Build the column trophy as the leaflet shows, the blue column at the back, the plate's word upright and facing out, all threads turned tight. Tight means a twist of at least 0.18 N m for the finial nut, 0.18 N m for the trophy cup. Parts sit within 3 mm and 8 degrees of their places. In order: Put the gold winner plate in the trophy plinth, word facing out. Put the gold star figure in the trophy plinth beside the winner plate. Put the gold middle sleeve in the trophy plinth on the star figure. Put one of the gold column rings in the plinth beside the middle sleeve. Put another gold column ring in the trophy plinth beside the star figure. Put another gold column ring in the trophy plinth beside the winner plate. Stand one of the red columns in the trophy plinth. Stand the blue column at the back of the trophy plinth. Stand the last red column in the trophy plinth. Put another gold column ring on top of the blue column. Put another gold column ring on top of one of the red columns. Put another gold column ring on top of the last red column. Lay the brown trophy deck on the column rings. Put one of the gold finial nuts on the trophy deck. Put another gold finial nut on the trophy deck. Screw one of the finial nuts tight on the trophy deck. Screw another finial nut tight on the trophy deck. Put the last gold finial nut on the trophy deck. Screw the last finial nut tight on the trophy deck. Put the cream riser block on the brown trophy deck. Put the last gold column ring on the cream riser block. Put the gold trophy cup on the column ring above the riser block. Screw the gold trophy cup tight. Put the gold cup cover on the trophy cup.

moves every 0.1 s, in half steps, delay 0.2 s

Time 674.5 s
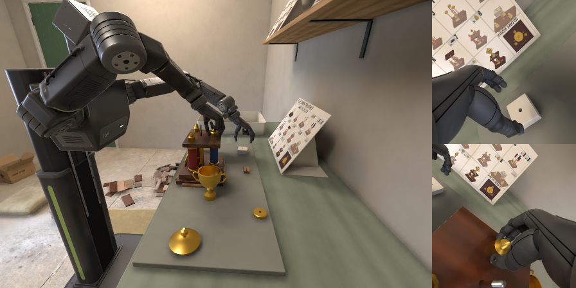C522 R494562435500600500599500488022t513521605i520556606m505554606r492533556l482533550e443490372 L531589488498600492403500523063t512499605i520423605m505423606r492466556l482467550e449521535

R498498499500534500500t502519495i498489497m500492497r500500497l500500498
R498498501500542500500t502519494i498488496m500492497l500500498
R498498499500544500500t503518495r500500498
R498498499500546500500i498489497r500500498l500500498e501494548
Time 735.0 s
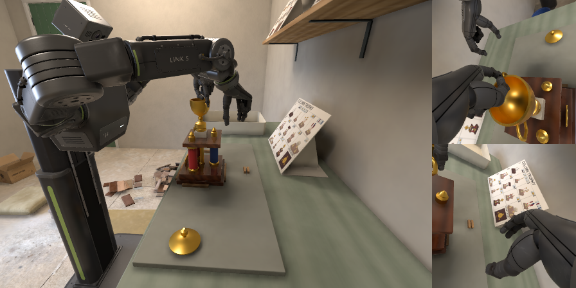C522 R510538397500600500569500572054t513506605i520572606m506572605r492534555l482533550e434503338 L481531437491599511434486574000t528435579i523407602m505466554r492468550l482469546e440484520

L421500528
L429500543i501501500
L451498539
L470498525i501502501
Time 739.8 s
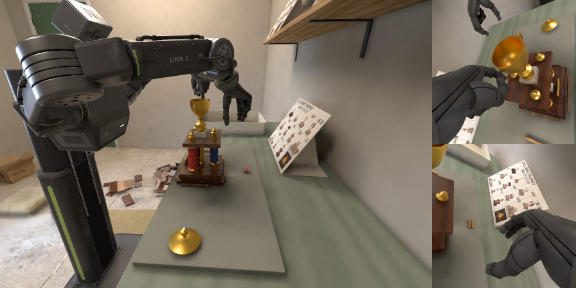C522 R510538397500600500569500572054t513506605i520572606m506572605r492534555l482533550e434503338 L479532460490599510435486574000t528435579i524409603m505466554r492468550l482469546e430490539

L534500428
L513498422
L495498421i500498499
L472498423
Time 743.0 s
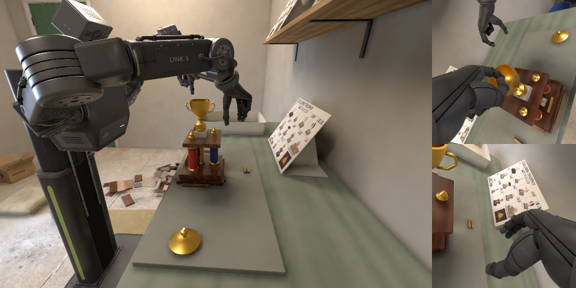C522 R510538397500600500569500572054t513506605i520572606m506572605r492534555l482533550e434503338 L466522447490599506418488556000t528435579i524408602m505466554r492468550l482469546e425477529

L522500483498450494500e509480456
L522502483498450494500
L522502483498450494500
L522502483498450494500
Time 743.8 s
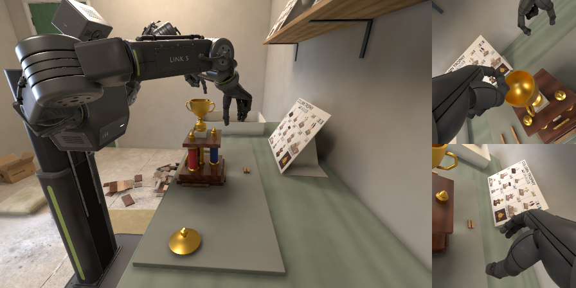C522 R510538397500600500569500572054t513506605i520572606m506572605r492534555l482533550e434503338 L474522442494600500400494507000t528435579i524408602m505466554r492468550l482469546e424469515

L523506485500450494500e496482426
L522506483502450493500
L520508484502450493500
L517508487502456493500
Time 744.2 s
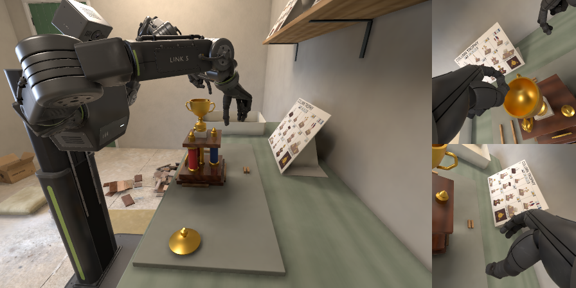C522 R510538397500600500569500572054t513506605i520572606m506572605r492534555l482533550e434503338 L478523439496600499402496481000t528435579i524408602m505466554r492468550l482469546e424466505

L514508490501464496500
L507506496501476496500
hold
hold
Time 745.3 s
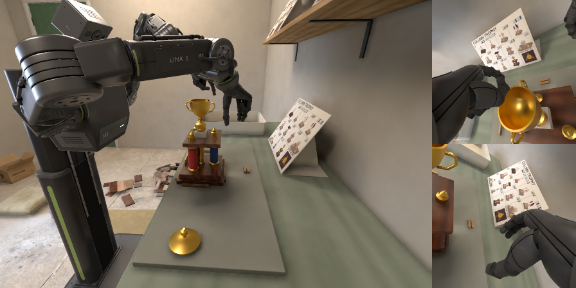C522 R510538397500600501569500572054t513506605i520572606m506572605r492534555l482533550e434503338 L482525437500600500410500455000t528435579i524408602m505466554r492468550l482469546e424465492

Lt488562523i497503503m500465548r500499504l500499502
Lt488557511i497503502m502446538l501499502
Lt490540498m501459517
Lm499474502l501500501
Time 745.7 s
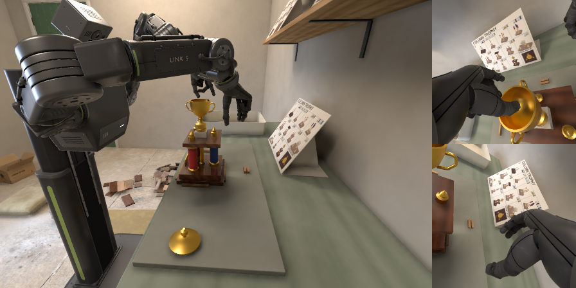C522 R510538397500600501569500572054t513506605i520572606m506572605r492534555l482533550e434503338 L482525437500600500410500455041t520482607i521409604m506448598r492468552l482468547e424465492

Lr500499501l500500501
Lm500494499
Lr500499501
L498500501t500501500r500500501l500499501
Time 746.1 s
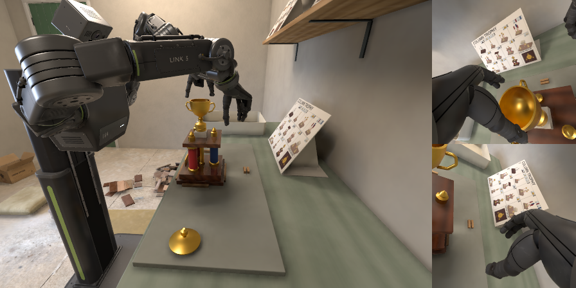C522 R510538397500600501569500572054t513506605i520572606m506572605r492534555l482533550e434503338 L482525437500600500410500455080t513510603i520411604m505411606r492467554l482468549e424465492

L498510501r500500501
L498522501
L499530502
L499534502499500502500t500497501i500503501m500503500
L499528502t500495501i500505501m500506500
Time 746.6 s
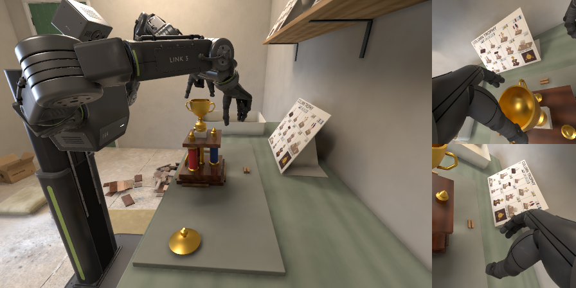C522 R510538397500600501569499572054t513506605i520572606m506572605r492534555l482533550e434503338 L482527437500600500411500455080t513511603i520411604m505411605r492467555l482467550e425465492

L499522502
L499512502500500500500t500495500i500505500m500506500
Lt500494500i500505500m500506500
Lt500498500i500504500m500506500
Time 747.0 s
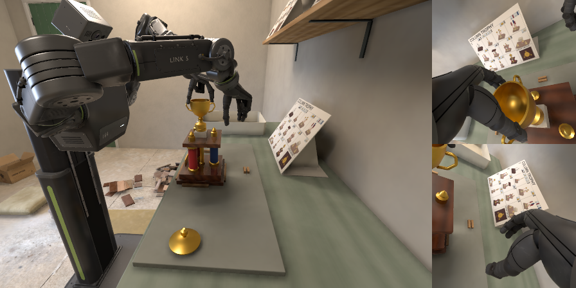C522 R510538397500600501569500572054t513506605i520572606m506572605r492534555l482533550e434503338 L482531437499600500411499455078t513506604i520416605m505416605r492467555l482467550e426466492

Lt500498500i500499500m500501500
Lt500487502i500505501m500505501r500500499l501500499
Lt500475501i499510501m500510500r500500498l501500498
Lt501468499i499514501m500515499r500500497
Li499514501l500500498
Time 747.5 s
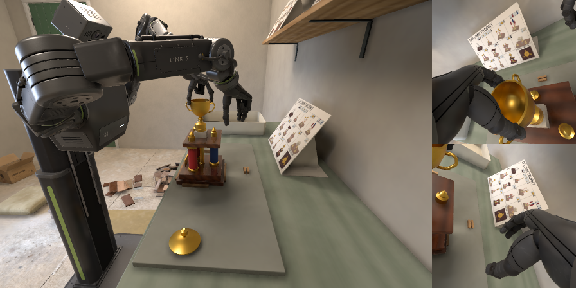C522 R510538397500600501569499572054t513506605i520572606m506572605r492534555l482533550e434503338 L482532437499600500410499455071t513503604i520420606m505420605r492467555l482467549e427466492

L499500502r500500498l500500498
Lm500515499r500500498
L499500502500508500500i499515501r500500498l501499498
L499500502500546500500
L499500502500590500500r500500498l500500498e530530600
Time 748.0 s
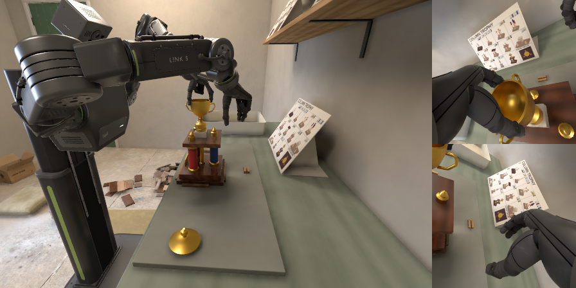C522 R510538397500600501569499572054t513506605i520572606m506572605r492534555l482533550e434503338 L482532437499600500410499455069t513501605i520420606m505420605r492467551l482467546e427466492

L499500502498626501500
L499500502498644499500
L499500502498650499500r500499499l500499499e551590639
L499500502498650499500
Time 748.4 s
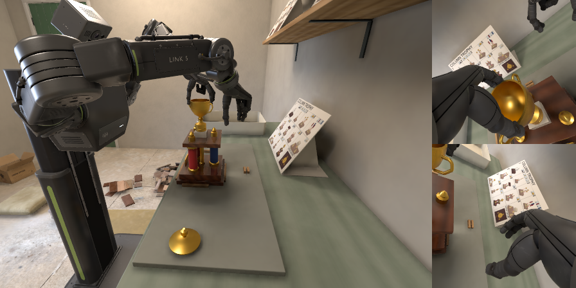C522 R510538397500600501569499572054t513506605i520572606m506572605r492534555l482533550e434503338 L481532437499600500400499499069t512501605i520420606m505420605r492467549l482467544e430469503

L499500502498636499500
L501500502498614499500
L501500502496576499500r499499499l500499499e534566534
hold
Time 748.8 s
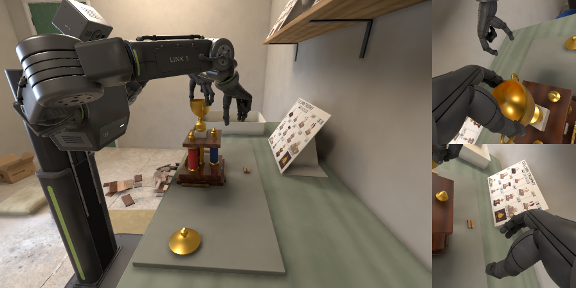C522 R510538398500600500569500572054t513506605i520572606m506572605r492534555l482533550e434503338 L482532437499600501427499568068t514501605i519419606m504420605r492466548l482466544e437483522

L498500501498520501500t495471499
hold
Lt492471498r500499499
hold
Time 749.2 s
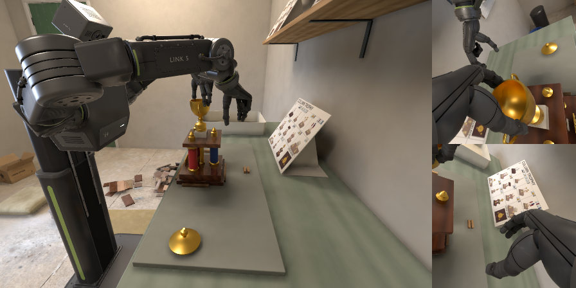C522 R510538397500600500569500572054t513506605i520572606m506572605r492534555l482533550e434503338 L482532437500600500446500584068t517501605i519420606m504421605r491465547l482465543e441490526

hold
Lt494478500i501512501m501511499
L498500501500500500500t498493501i500504501m501504500
Lt501500500i500499500m500499500
Lt500501500i500499500m500499500
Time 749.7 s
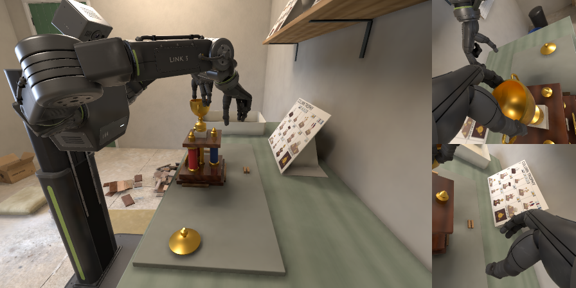C522 R510538397500600501569500572054t513506605i520572606m506572605r492534555l482533550e434503338 L482532437499600500446500584069t516501605i519419606m504420605r491464547l482465543e441491526

L496498501t500501500i500498500m500498500
Lt500501500i500498500m500498500
Lt499505499i500495499m500494500r500501501l500500501
Lt498506499i500495499m501493500r500501503
Lt497505499i501496499l501502504
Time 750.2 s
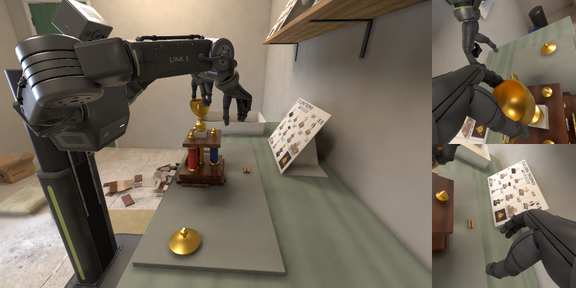C522 R510538397500600500569500572054t513506605i520572606m506572605r492534555l482533550e434503338 L482532437499600500446499584075t517505604i519416605m504417605r491464547l482465543e441491526

Lr500501506l501502505
Lt498501500
Lr500500503
Lt499500500r500500502l500500501
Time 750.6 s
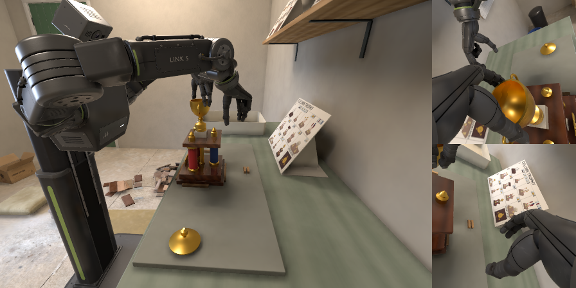C522 R510538397500600500569500572054t513506605i520572606m506572605r492534555l482533550e434503338 L482532437499600500446499584080t514510603i520411604m505411605r492466552l482467547e441491526

Lr500500502l500500501
R495502495t500505500i500496500m500495500 L498492501l500500501
R488510487t500510500i500490500 L498480501l500500501
R477526469500502500500t500510500i500490500m500495500 L500468506500496500500
R462548446t500504500i500495500m500495500 L504458515500488500500
R448566425500504500500m500497500 L513460534500480500500
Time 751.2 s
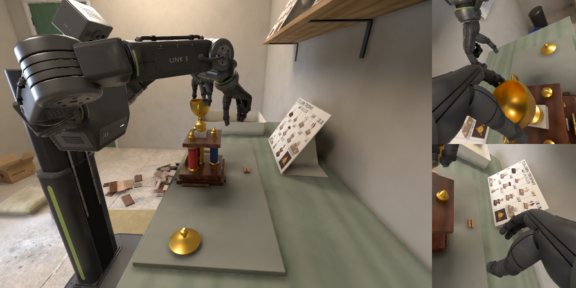C522 R510539397500600500569500572046t513510605i520568606m506568606r492534555l482533550e433503337 L482531437499600500446499584080t513511603i520411604m505411605r492466555l482467549e441490526

R436580410500504500500t500504499i500497499m500497499r500500499 L526470557499470498500e474490526
R431586403498504501500t500501500i500499500m500497500r499500500 L537488581500462500500e469498538
R428590399498504501500t500503500i500498500m500498500r500500499 L542506600500454500500e466504549
R426592398499506502500t500499500i500501500r500500501 L541524611500450500500e465514553
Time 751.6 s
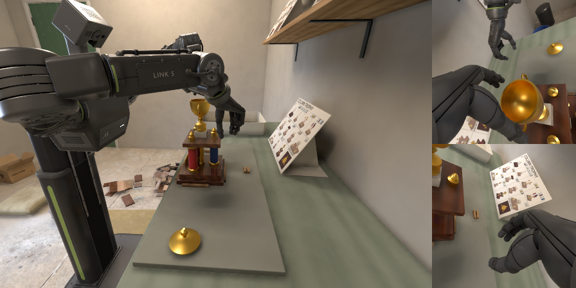C522 R503547387501600501570499571035t513516605i520562605m506564605r492534555l482533550e426509328 L484525441499600500440500580080t513511603i520411604m505411605r492466555l482467550e439489528

R426592398t499500500 L538540614500448500500e466518555
R425594396501506502500t500499500 L531552610502450499500
R428592398 L525558603502452499500
R428592399500504500500 L518556586502460499500
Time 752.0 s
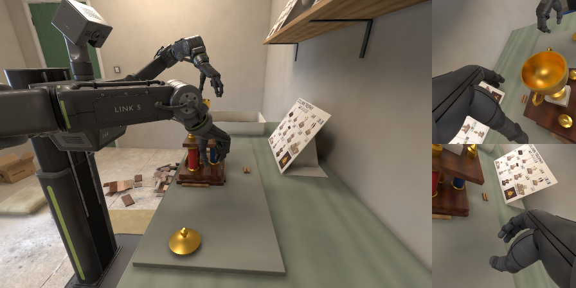C522 R493562371500600500572500569033t513517604i520561605m506562605r492534556l482533550e412518317 L490527456499600499422500562080t513511603i520411604m505411605r492466555l482467550e433490536

R432586405498504501500 L512548567502472499500
R442574419498504501500 L506532544502484499500
R455556436 L503518524
R470536459
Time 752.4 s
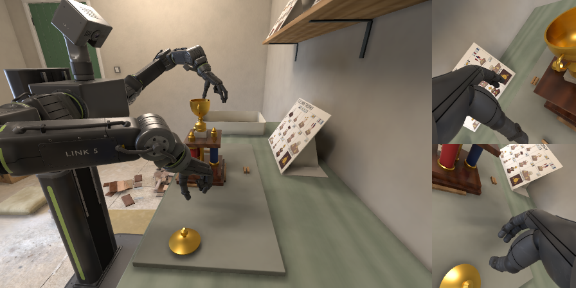C522 R482576355501600501574499567033t513517605i520562605m506562605r492534556l482533550e397527311 L494536471499600499410500543080t513511603i520411604m505411605r492466555l482467550e429494543

R483518478
hold
hold
hold
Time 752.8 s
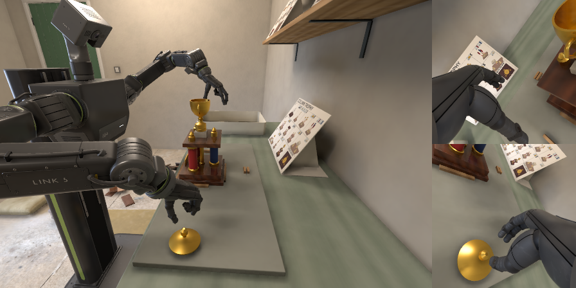C522 R476583347500600500575500567033t513517605i520562605m506562605r492534556l482533550e390530309 L495538473500600500408500540080t513511603i520411604m505411605r492466555l482467550e429496544

R498498501500502500500
hold
hold
R499498502500500500500
R497510503
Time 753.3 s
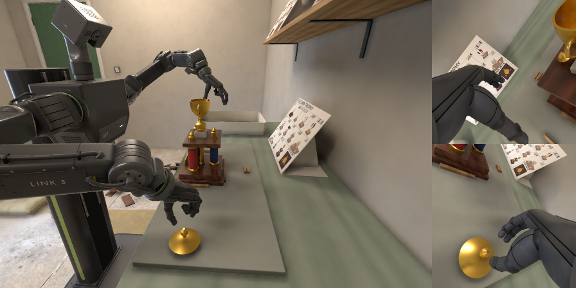C522 R476584346500600500575500566033t513517605i520562605m506562605r492534556l482533550e389530309 L495538473500600500408500540080t513511603i520411604m505411605r492466555l482467550e429496544

R497530505
R497550505
R499562504
R499558502t500505500i500495500m500495500
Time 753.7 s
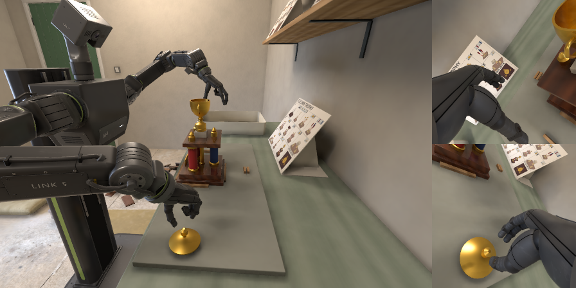C522 R476586347500600500575500566033t513517605i520562605m506562605r492534556l482533550e390531309 L495538473500600500408500540080t513511603i520411604m505411605r492466555l482467550e429496544

R499544502
R496526501t500505500i500495500m500495500
Rt500505500i500495500m500495500
Rt500504500i500495500m500495500
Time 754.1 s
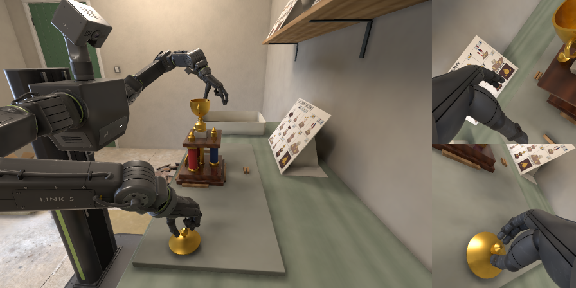C522 R476595347500600500575500566025t513521605i520558605m506558605r492534556l482533550e391532309 L495538473500600500408500540080t513511603i520411604m505411605r492466555l482467550e429496544

R499500502t500504500i500495500m500495500
Rt500504500i500495500m500495500
Rt500505500i500495500m500499500
Rt500501500i500498500m500499500
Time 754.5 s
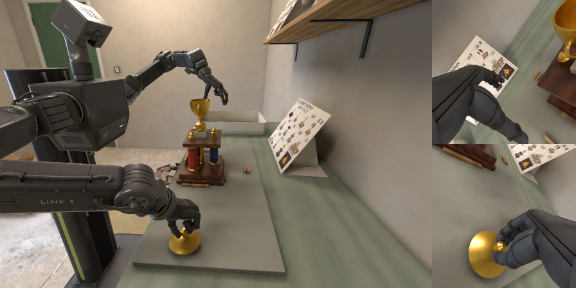C522 R476596347500600500575500566014t513525605i520551606m506551606r492534556l482533550e392532309 L495538473500600500408500540080t513511603i520411604m505411605r492466555l482467550e429496544

Rt500507498i500498499m500496498r500500499
Rt501513496i499495498m499493497r500500497l500500498
Rt501517494i499493497m499492496l501500498
Rt501515495
Rt501516495i498492498m500492497r500500498l501500498
R498492501r500500498
R499480502i498492497r500500498l500500498
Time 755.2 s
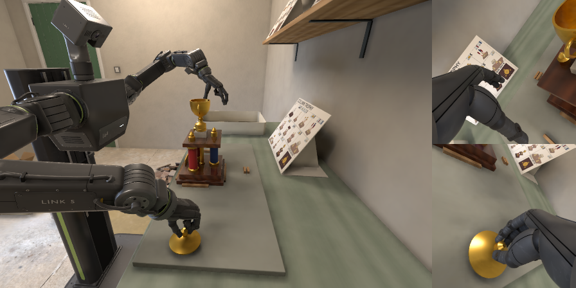C522 R476596347500600500575500566011t513527604i520550605m505551605r492534553l482533548e392532309 L495538473500600500408500540080t513511603i520411604m505411605r492466555l482467550e429496544

R499456511
R498426523r500500498l500500498
R499398540
R500380552e509472502 Le500500500
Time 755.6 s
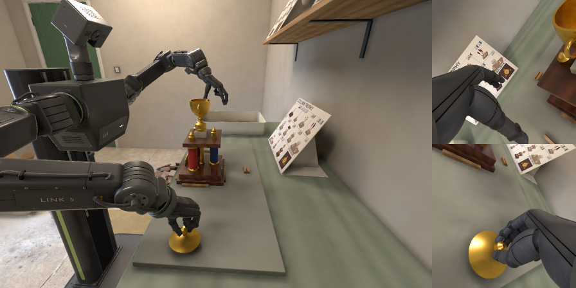C522 R476593347500600500575500566011t513527605i520550605m505550605r492534551l482533546e391532309 L495538473500600500408500540080t513511603i520411604m505411605r492466555l482467550e429496544

R501370562r500501498l500501499
R502366568
R502366574
R502366576
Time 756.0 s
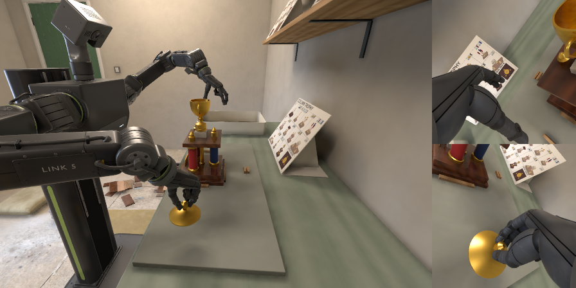C522 R477577354500600500575500566011t513527605i520550605m505550605r492534549l482534544e392529309 L495538473500600500408500540080t513511603i520411604m505411605r492466555l482467550e429496544

R502368582
R501370585e552436523
R502374591r500501499l500501499e556428530
R503378595e555424534
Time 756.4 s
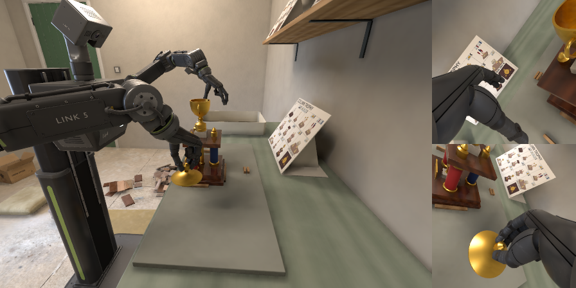C522 R477557365500600500575500566011t513527605i520550605m505550605r492534548l482534544e397522311 L495538473499600500408499540080t513511603i520411604m505411605r492466555l482467550e429496544

R503384601502500499500e558420544
R503390607
R503400615
R505410621
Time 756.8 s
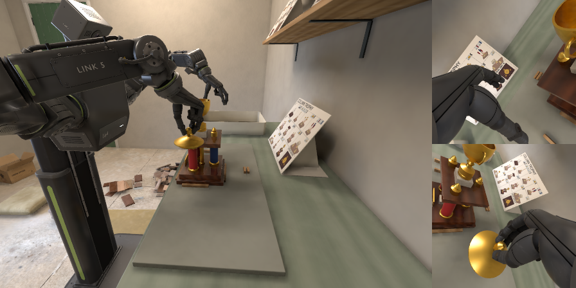C522 R478538379500600500575500566011t513527605i520550605m505550605r492535547l482535543e406511316 L495538473500600500408500540080t513511603i520411604m505411605r492466555l482467550e429496544

R505422629
R507436637501500498500e563426584
R507450643e561430593
R506464648e559436600
